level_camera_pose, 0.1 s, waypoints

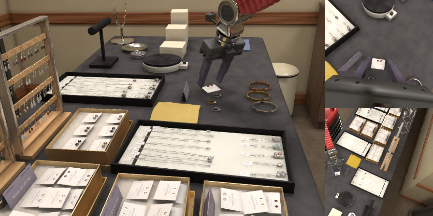R 145 420 1075, -19 90 38, 89 0 45, 62. Camera 1210, -1 43 90, 100 3 0
R536605519481590538589500545062

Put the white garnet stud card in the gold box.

R536609519
